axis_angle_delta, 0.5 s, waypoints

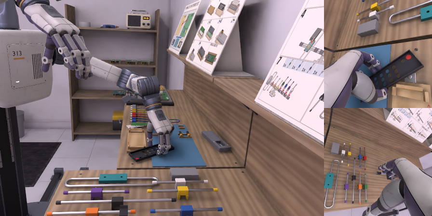R 542 -266 1115, 0 0 -100, 100 0 0, 96, tips 15 -12 123, 21 106 124, 4 106 125, -13 107 122, -28 104 102. L 627 70 802, -13 7 -99, -87 48 14, 43, tips 15 -18 124, 23 -76 125, 6 -76 125, -10 -40 59, -21 -39 53. Base. Camera 961 -731 1210, -35 89 -28, 92 38 5

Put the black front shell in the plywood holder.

right position: 0.0 0.0 0.0
left position: -0.9 0.7 3.6; rotation: 0.03 -0.04 1.00 8.7; gripper: 2.9; thumb: 0.1 -1.3 -0.2; index: -0.1 0.8 -0.1; middle: 0.1 0.8 -0.2; ring: -0.1 -0.2 -0.3; little: 0.0 -0.2 -0.2
base: 0.0 0.0 0.0
